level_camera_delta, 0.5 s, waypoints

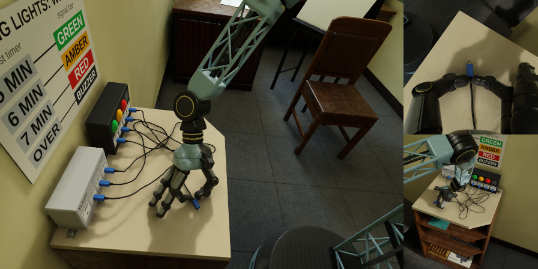R 45 620 334, 9 81 -57, -92 -16 -37, 6, tips 0 -17 156, 30 108 170, 0 12 161, -30 113 167. Camera 628, 8 71 70, 99 -11 0

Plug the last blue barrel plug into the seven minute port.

R501480499500500499494t500507497i500496502m500487492r500489507
